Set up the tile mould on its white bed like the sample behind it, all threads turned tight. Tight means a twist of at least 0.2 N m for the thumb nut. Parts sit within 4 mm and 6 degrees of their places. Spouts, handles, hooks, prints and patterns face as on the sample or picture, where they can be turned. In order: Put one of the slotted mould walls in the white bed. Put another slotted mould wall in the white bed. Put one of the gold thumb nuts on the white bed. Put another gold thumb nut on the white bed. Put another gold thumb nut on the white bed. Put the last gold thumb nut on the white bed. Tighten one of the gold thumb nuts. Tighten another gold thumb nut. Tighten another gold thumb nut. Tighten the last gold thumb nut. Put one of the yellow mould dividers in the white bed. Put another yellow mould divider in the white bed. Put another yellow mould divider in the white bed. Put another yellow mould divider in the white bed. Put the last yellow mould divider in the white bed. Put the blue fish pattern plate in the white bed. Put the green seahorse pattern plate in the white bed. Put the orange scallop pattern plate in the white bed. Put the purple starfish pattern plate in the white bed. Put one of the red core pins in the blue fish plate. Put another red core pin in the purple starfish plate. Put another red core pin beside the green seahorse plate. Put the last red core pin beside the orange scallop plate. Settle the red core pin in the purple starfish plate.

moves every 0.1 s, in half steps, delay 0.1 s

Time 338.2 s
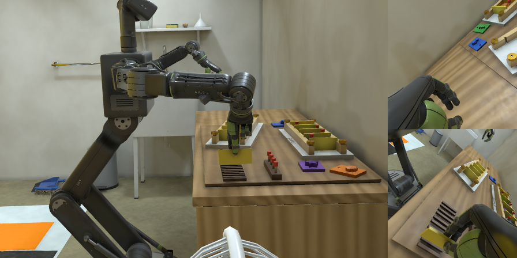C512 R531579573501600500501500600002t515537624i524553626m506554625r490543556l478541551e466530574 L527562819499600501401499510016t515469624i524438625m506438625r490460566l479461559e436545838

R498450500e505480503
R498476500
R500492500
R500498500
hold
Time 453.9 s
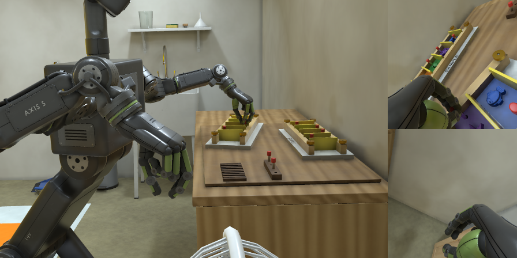C512 R489562435501600500598500481014t515532624i524561626m507562625r490540566l479539560e397546442 L552586705505600500413504550000t518458622i524451624m505442626r490457556l478459551e460551697

hold
L500494500
L502482498500500498500
L502478498502500498500
L502482498
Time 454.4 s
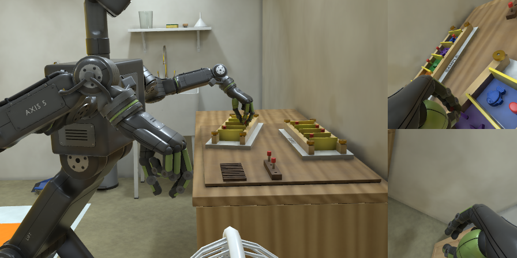C512 R489562435500600500598500481014t515532624i524561626m507562625r490540566l479539560e397546442 L551584705505600500413504550000t517458622i524451624m506440628r490457556l478459551e460551697

L502488498t501486494m499517491
hold
hold
hold
L500502500
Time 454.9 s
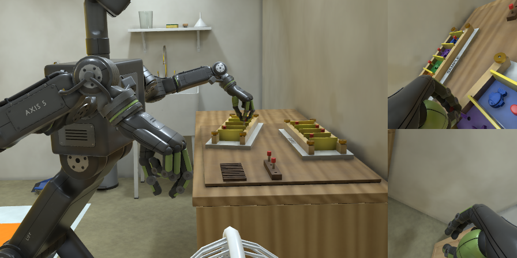C512 R489562435500600500598500481014t515532624i524561626m507562625r490540566l479539560e397546442 L552583705505600500413504550000t517458622i523450624m503442627r490457556l478459551e460550697

L500506500500502502500
L500508498
hold
L502502498
L502500500
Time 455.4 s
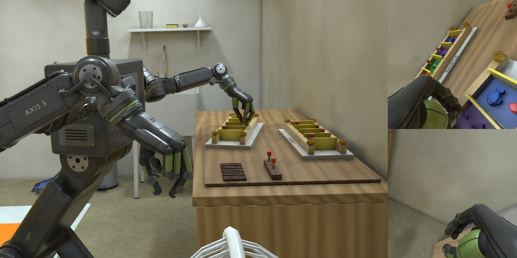C512 R489562435500600500598500481014t515532624i524561626m507562625r490540566l479539560e397546442 L552584705504600500414503551000t517458622i523450624m503442627r490457556l478459551e461550697

L500500502
L500500502
hold
L498500500
hold
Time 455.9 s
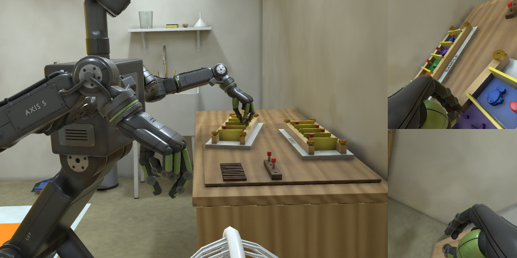C512 R489562435500600500598500481014t515532624i524561626m507562625r490540566l479539560e397546442 L552585706504600500414504551000t517458622i523450624m503442627r490457556l478459551e461550697

L498500498
L499500496
hold
L501500496
hold
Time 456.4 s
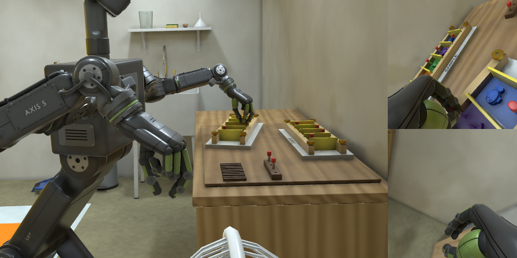C512 R489562435500600500598500481014t515532624i524561626m507562625r490540566l479539560e397546442 L551585706504600500414504551000t517458622i523450624m503442627r490457556l478459551e460551697

L502500500
L502502500
Lt502487495i498507497m502516492
L500500500
hold
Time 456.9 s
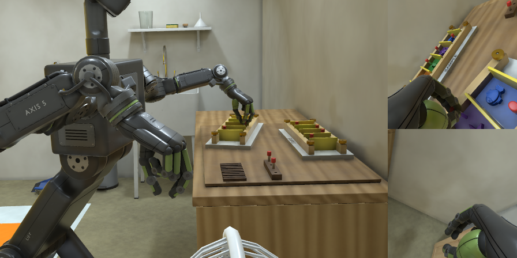C512 R489562435500600500598500481014t515532624i524561626m507562625r490540566l479539560e397546442 L552586705504600500414503551000t518459623i524450624m505442627r490457556l478459551e460551697

hold
hold
L500490500
L500484500e504504499
hold
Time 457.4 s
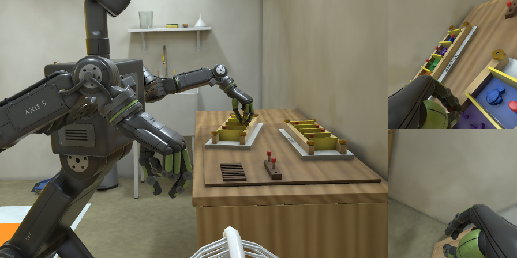C512 R489562435500600500598500481014t515532624i524561626m507562625r490540566l479539560e397546442 L551585706504600500414503551000t518459623i524451624m505441627r490457556l478459551e460550697

hold
hold
L502502498500500502500
L502506498501500504500
L499506496t502486494m500517490
L499504496
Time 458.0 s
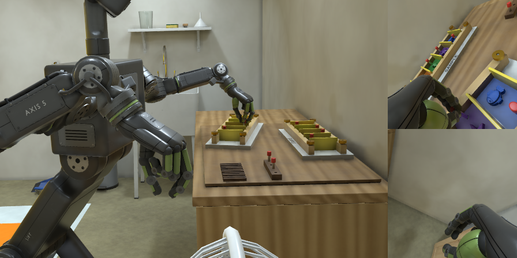C512 R489562435501600500598500481014t515532624i524561626m507562625r490540566l479539560e397546442 L551585706503600500414502551000t518459623i524451624m505441627r490457556l478459551e461551697

L502502498
L504502499
L502500502t499485494i498504498m498519491
hold
L501500504m499518491
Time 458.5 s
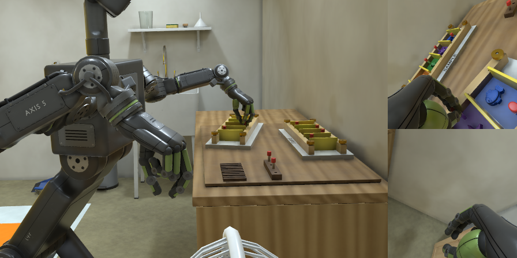C512 R489562435501600500598500481014t515532624i524561626m507562625r490540566l479539560e397546442 L552586705502600500414502551000t518459623i524451624m506441626r490457556l478459551e461551697

L498500502i498507497m501513494
hold
L498500498
L497500497
L499500494
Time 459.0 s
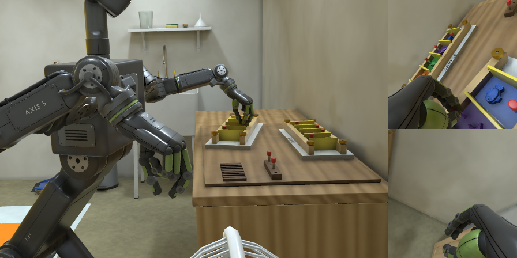C512 R489562435500600500598500481014t515532624i524561626m507562625r490540566l479539560e397546442 L551587706502600500414502551000t518459623i524450624m505443627r490457556l478459551e461551697

L501500496
L503500497
L502500500
L500502500
L500502500
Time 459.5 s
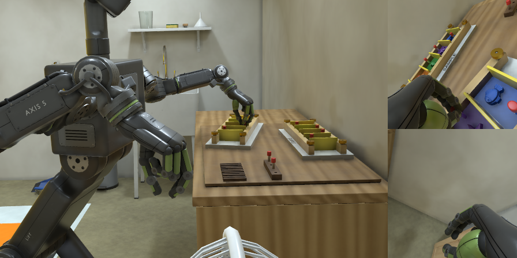C512 R489562435500600500598500481014t515532624i524561626m507562625r490540566l479539560e397546442 L551587705502600500414502551000t518459623i524450624m505442627r490457556l478459551e461551697

hold
hold
L500502500
L502506500
hold
hold
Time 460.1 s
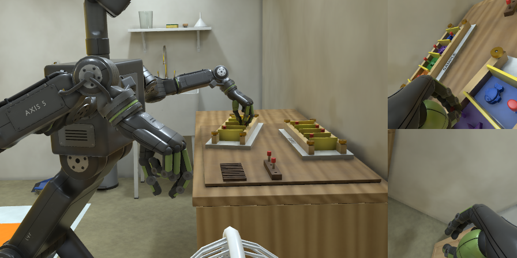C512 R489562435501600500598500481014t515532624i524561626m507562625r490540566l479539560e397546442 L552588706503600500414502551000t518459623i524450624m505442627r490457556l478459551e461551697

hold
L500504500
Lt500489496i498505498m501511495
Lt500496498i499502499m500504498
Lt500501500i500499500m500499500
Lt500503500i500497500m499497500
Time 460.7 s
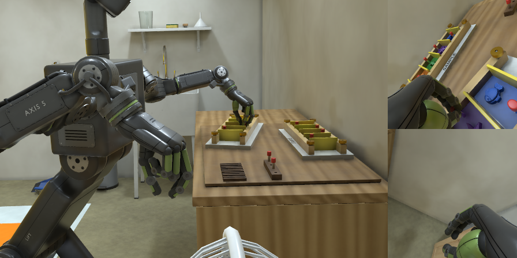C512 R489562435501600500598500481014t515532624i524561626m507562625r490540566l479539560e397546442 L552588705503600500414502551000t518459623i524450624m505442627r490457556l478459551e461551697

L502504498t500503500i501495500m500496500
hold
Li500497500
L500498500
hold
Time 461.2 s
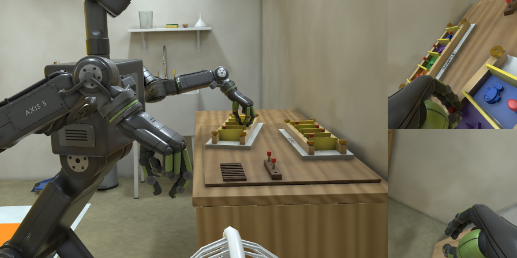C512 R489562435500600500598500481014t515532624i524561626m507562625r490540566l479539560e397546442 L552589705502600500414502551007t518463623i525445624m504437627r490457556l478459551e461551697

L502498498
Lt499501500i500496500m500500499r500501502l500501501
Lt499502501i500496501m501501499r500502503
L502498500
Ll501500501
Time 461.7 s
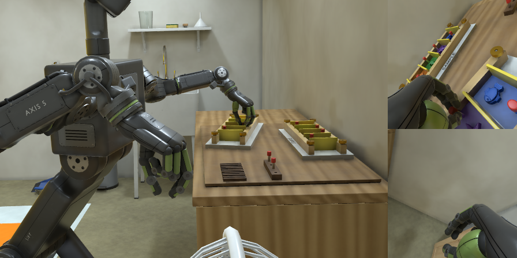C512 R489562435501600500598500481014t515532624i524561626m507562625r490540566l479539560e397546442 L552589705502600500414502551009t517464623i525442624m505438626r490458558l478459551e461551697

Lt499501500i500499500r500500503l501501505
L500494498t498507500i499493500m501495499r500500504
L500480498
L501466494r500500502
L505462466t499503501m500499500r500500502l500500502
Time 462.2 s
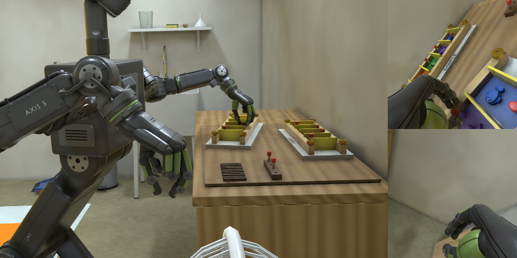C512 R489562435500600500598500481014t515532624i524561626m507562625r490540566l479539560e397546442 L552585705503600500414502551022t515471624i524434625m506433625r490459563l478461556e461550697

L507466433r500500502e496504499
L508478410r500500502e496504499
L510490399500500502500r500500502l501500502e498498500
L511498395e504494501
L511500395e513490501
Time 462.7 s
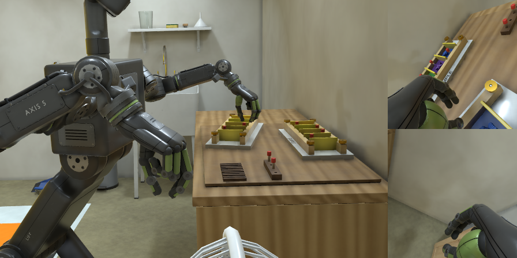C512 R489562435500600500598500481014t515532624i524561626m507562625r490540566l479539560e397546442 L554580685502600501414501551024t515473625i524434625m506434625r490459565l478461559e461550697

L511498395e517484502
L511498395e525482501
L509500395500500502500e531474501
L512498397e543466499
L509500395
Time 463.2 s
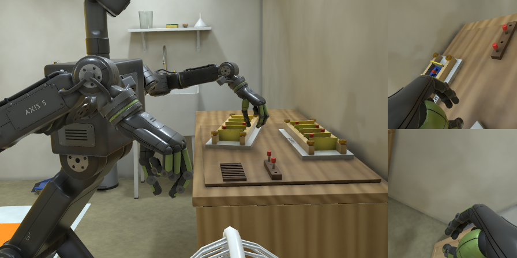C512 R489562435500600500598500481014t515532624i524561626m507562625r490540566l479539560e397546442 L557581653501600502414500551024t515473625i524434625m506434625r490459566l479461560e469543698

L512496397
L510500397
L510500397498500502500
L509498395
L510500397
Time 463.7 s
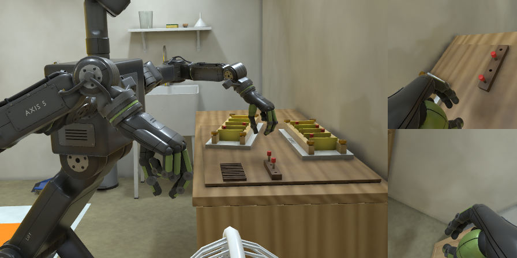C512 R489562435500600500598500481014t515532624i524561626m507562625r490540566l479539560e397546442 L560580627500600502414499551024t515473625i524434625m506434625r490459566l479461560e483532695

L509504404
L508512416
L506518445
L504522472
L500514492500500500500
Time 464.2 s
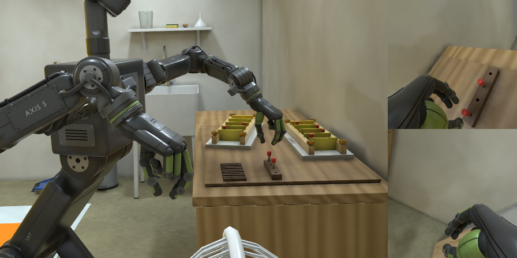C512 R489562435500600500598500481014t515532624i524561626m507562625r490540566l479539560e397546442 L562584606500600502414500551024t515473625i524434625m506434625r490459566l479461560e502521684

hold
hold
hold
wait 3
L499498504
hold
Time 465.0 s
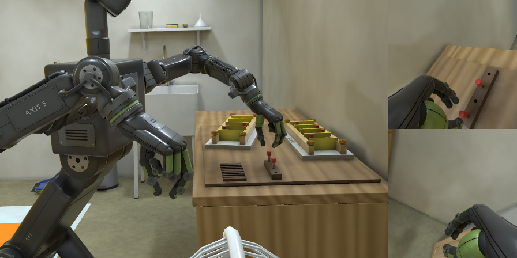C512 R489562435500600500598500481014t515532624i524561626m507562625r490540566l479539560e397546442 L562585605500600502414499551024t515473625i524434625m506434625r490459566l479461560e503521683

hold
hold
L498516500
L496532499
L498534500498500500500e504518499
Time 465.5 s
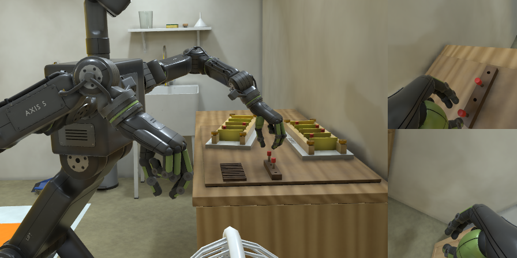C512 R489562435500600500598500481014t515532624i524561626m507562625r490540566l479539560e397546442 L562588605500600502414499551024t515473625i524434625m506434625r490459566l479461560e503522683

L498526500t500494500i500505500m500505500e502520502
L498514502e500514502
L500504502t500494500m500505500
Lt500494500i500505500m500505500
Lt500495500i500505500m500505500
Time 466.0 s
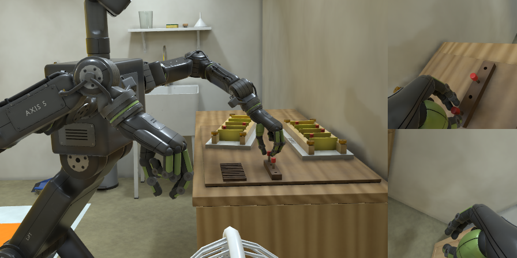C512 R489562435500600500598500481014t515532624i524561626m507562625r490540566l479539560e397546442 L562593605500600501414500551013t515467625i524439625m506439625r490459566l479461560e504525683

Lt500494500i500505500m500505500
Lt500499500i500505500m500503500
Lt501494498i499502499m500502499
Lt501489495i499503498m500504497r500500497l500500498
Lt502484494i499504498m500505497
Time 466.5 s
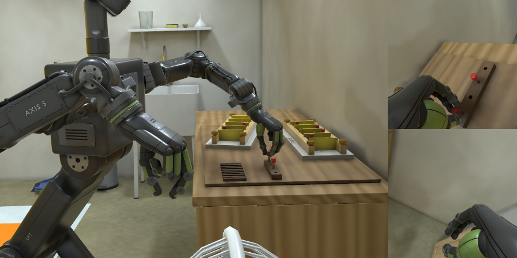C512 R489562435500600500598500481014t515532624i524561626m507562625r490540566l479539560e397546442 L562593605500600501414500551007t515464625i524443626m506442626r490459566l479461560e504525683

L498496500t501486495i499506498m500506497r500500497l501500497
L498484500t501488496r500500497l501499497
L498470500
L498460502r500500497l500500498
L498458502r500500497l500500498
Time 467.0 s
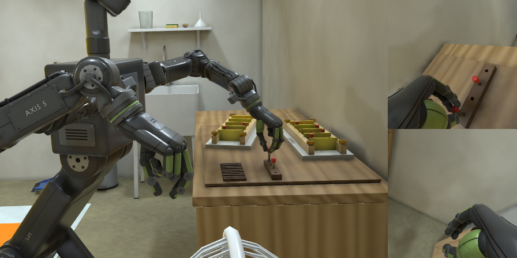C512 R489562435500600500598500481014t515532624i524561626m507562625r490540566l479539560e397546442 L562589605500600501414500551005t515462624i524443625m506442625r490459561l479460555e503525683

L500462500
L500470500r500499497l500499498
L500480500
L498492502
Lr500499498l500499498
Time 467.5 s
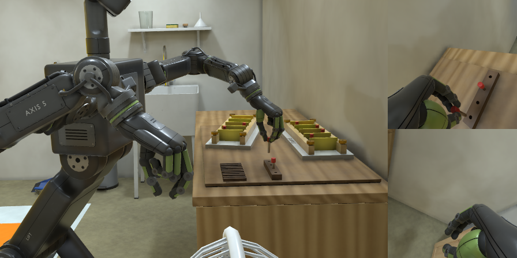C512 R489562435500600500598500481014t515532624i524561626m507562625r490540566l479539560e397546442 L562581605500600501414500551005t515462624i524443625m506442625r490459557l478459552e502523684

hold
L498496502t501486495i498507497m499508496r500499499
L500482508500498500500t501481493i498510496m499510495
L499466523t502480492
L498466556500496500500
L497474585500496500500
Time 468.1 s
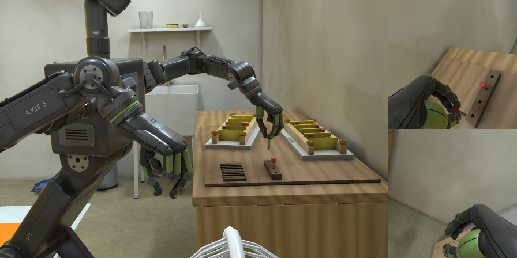C512 R489562435500600500598500481014t515532624i524561626m507562625r490540566l479539560e397546442 L562578607500600501414500550004t515461624i524443625m506443625r490458556l478458551e500523685

L495486604500494500500
L494494610500494500500i497510496
L494500610500494500500
L494500608500494500500
L494500608500492502500e441542513
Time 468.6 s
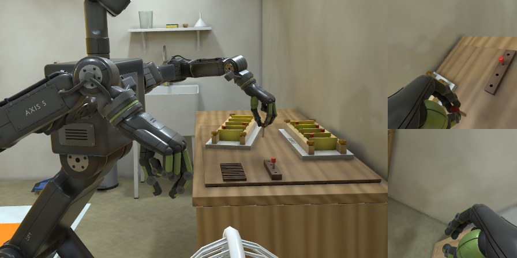C512 R489562435500600500598500481014t515532624i524561626m507562625r490540566l479539560e397546442 L561574634500600500411500545003t515461624i524443625m506443625r490458556l478458551e481532695

L496498610502492502500
L496498608502492500500
L496500608500492500500
L496500608500492502500e470522503
L496498610500492502500e482518500
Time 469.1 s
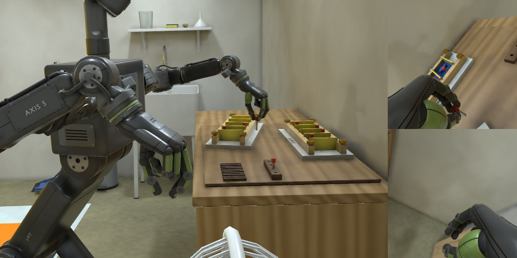C512 R489562435501600500598500481014t515532624i524561626m507562625r490540566l479539560e397546442 L559574664500600500408500539004t515461624i524443625m506443625r490458556l478458551e467541698

L496498610500492500500e484516500
L496498608502494500500e490506500
L496500608502494502500t501482493i498511496e496504499
L495498606500492502500
L496498608500492500500
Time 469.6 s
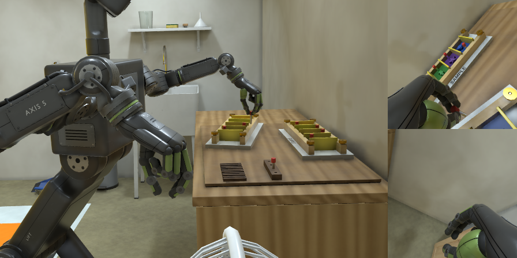C512 R489562435501600500598500481014t515532624i524561626m507562625r490540566l479539560e397546442 L557574694499600500405499533003t515461624i524443625m506443625r490458556l478458551e464545698

L495500606502494500500
L497510597502494500500
L498520582
L498528554502496502500
L499528523
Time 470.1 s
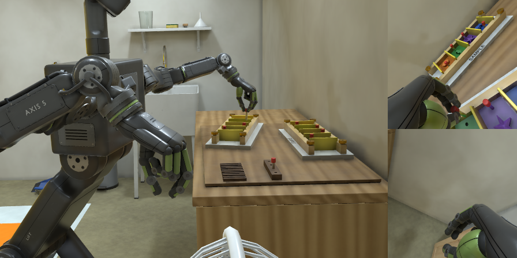C512 R489562436500600500598500481014t515532624i524561626m507562625r490540566l479539560e397546442 L556577723498600500404498527003t515461624i524443625m506443625r490458556l478458551e470540698

L499516506
hold
hold
hold
hold
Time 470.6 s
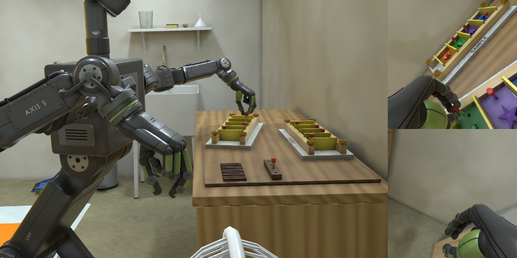C512 R489562435500600500598500481014t515532624i524561626m507562625r490540566l479539560e397546442 L556580725498600501404498526003t515461624i524443625m506443625r490458556l478458551e470540698

hold
L501498496
L501498494
hold
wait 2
L500506500500500498500
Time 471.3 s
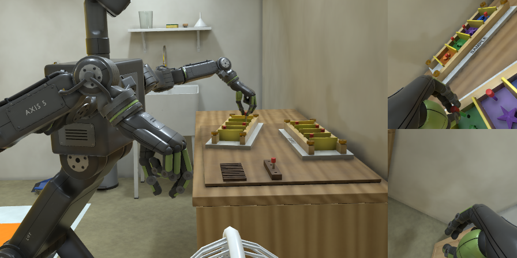C512 R489562435500600500598500481014t515532624i524561626m507562625r490540566l479539560e397546442 L556580724498600501404498526003t515461624i524443625m506443625r490458556l478458551e469541698

L500514500
L500518500
L500516500e502510500
L500512500
L502508498t502482493i497511495m500509496
